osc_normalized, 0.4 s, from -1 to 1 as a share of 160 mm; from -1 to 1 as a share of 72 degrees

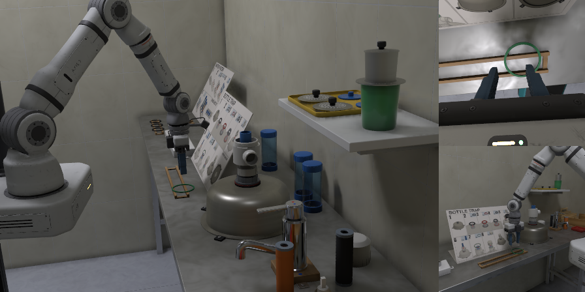R 431 343 876, 2 -1 -100, 15 -99 2, 43. Base. Camera 541 -1383 1450, 1 96 -28, 100 -2 -5

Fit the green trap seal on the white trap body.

[-0.039, 0.043, -0.062, 0.002, 0.009, 0.009, 0.21, 0.000, 0.000, 0.000]
